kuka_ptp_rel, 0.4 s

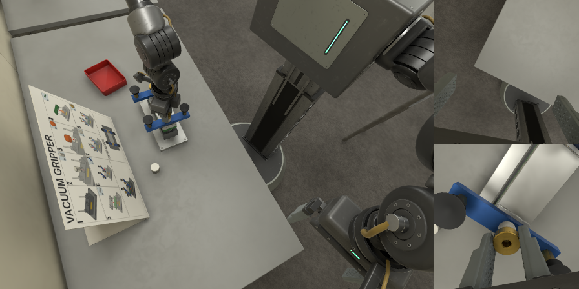R joints 98 22 -120 109 -62 -1 52, 476 -175 148, 0 0 -100, -85 -53 0, 27. L joints 137 33 -133 94 -75 37 141, 533 342 434, 0 0 -100, 0 -100 0, 110. Torso joints 841. Base. Camera 714 206 840, -38 -25 -89, -73 67 12

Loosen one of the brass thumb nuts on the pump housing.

R: PTP_REL {A1 2.79, A2 -1.50, A3 -4.20, A4 0.57, A5 3.96, A6 1.42, A7 -49.15}
R: GRIP(17.7)
L: PTP_REL {A1 0.27, A2 -0.07, A3 -0.04, A4 -0.17, A5 -0.22, A6 0.28, A7 -0.24}
SET_torso({t1 -2.5})
